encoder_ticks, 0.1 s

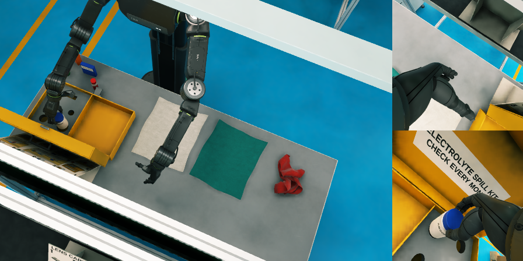R joints 21 22 -14 81 20 -60 11, 590 -272 149, 0 1 -100, 100 0 0, 43, tips 13 11 105, 20 66 105, 5 66 105, -9 35 47, -18 35 43. L joints 71 25 -74 30 91 -61 73, 696 233 245, 4 -77 -63, -42 -59 69, 81, tips 13 10 103, 18 -89 104, 3 -90 105, -11 -90 102, -24 -88 86. Torso joints 916. Base. Camera 1056 537 1894, -36 -9 -93, -39 92 6
2287,2301,1890,2968,2270,1360,2168,43,13,11,105,20,66,105,5,66,105,-9,35,47,-18,35,43,2852,2327,1202,2393,3080,1354,2875,81,13,10,103,18,-89,104,3,-90,105,-11,-90,102,-24,-88,86,916,0,0,2048

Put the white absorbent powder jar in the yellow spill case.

2294,2296,1887,2921,2270,1401,2155,28,15,33,101,19,53,103,5,56,103,-9,35,47,-18,35,42,2851,2330,1202,2398,3080,1354,2877,81,13,10,103,18,-89,104,3,-90,105,-11,-90,102,-24,-88,86,916,0,0,2048
